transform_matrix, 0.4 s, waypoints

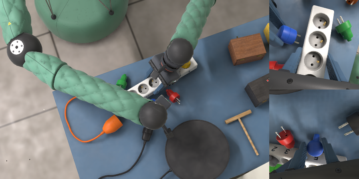R 952 49 836, -30 18 -94, 34 -90 -28, 35. L 863 71 835, 7 -52 -85, -99 -14 0, 54. Camera 1304 -104 2395, -28 7 -96, 39 92 -5
right matrix: 0.893 0.339 -0.297 0.952 0.401 -0.898 0.181 0.049 -0.205 -0.280 -0.938 0.836; gripper: 0.035
left matrix: 0.120 -0.990 0.074 0.863 -0.840 -0.141 -0.524 0.071 0.529 0.000 -0.849 0.835; gripper: 0.054

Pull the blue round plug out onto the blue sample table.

right matrix: 0.893 0.338 -0.296 0.952 0.400 -0.899 0.181 0.049 -0.205 -0.280 -0.938 0.833; gripper: 0.000
left matrix: 0.119 -0.990 0.071 0.862 -0.842 -0.139 -0.522 0.071 0.527 0.002 -0.850 0.834; gripper: 0.044
